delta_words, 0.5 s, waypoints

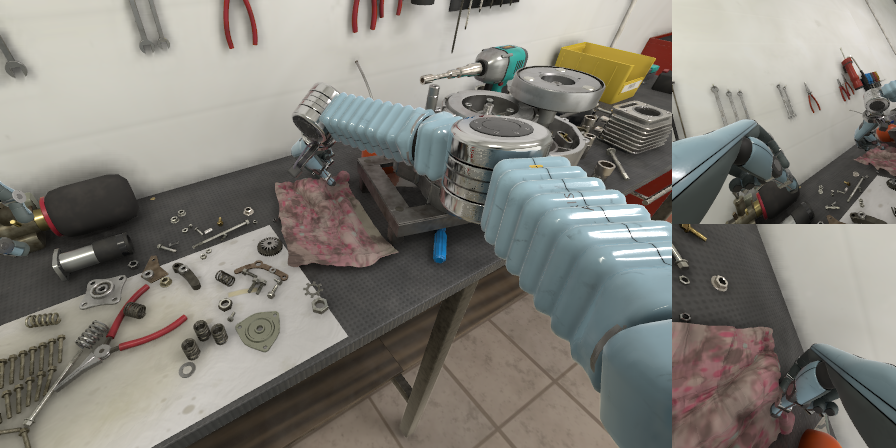R -26 436 654, 53 85 6, -54 28 79, 5, tips 17 69 129, 16 109 127, 7 72 76, -9 63 72, -20 61 63. L -361 261 285, 29 83 48, 11 47 -88, 3, tips 17 -69 129, 16 -108 127, 7 -69 82, -10 -63 72, -20 -60 62. Head -19 41. Camera 1357, 0 66 75, 100 0 0

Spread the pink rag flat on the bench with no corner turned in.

R right 4 up 2 near 4 tipnear 3 tipright 1 close 2t499501499i500500500m500499502r500500500l501500500 L right 0 close 1t499500499i500501500m500500500r500500500l501500500
